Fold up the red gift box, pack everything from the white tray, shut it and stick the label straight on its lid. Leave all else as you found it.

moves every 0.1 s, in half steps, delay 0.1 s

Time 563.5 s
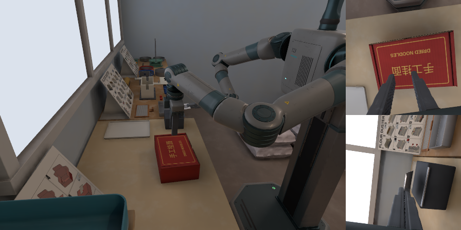C526 R522629535401512489512599501000e582581616 L503619450497598517518518403036e563571378

R488494358500496502500e428552382
R488496358500496502500e436550381 L502498500
R488496358500496502500e442544378
R486496361500496500500e450540378 L502498500500498500500
R486494361500496500500e456534377
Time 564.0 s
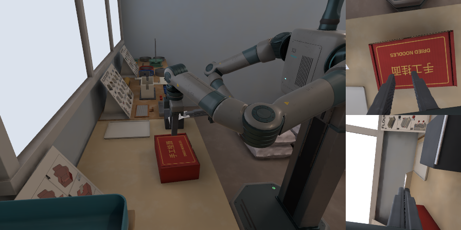C526 R519629506401510487510599502000e568592592 L502620449497598517518518403036e563571378

R486494361500496502500e460530377
R488496358500494502500e466526376 L502498500
R488496360e472524376
R488496360500496500500e478520377
R487496365500496500500e484516381
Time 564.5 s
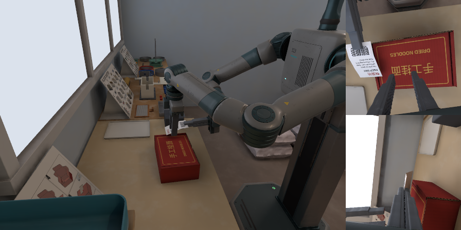C526 R515629478402509484509600502000e559599566 L502620449497598517518517403036e563571378

R490508380500496500500e493516394
R492520404500496502500e501516416 L500498502
R497522442
R500514472
L502498502
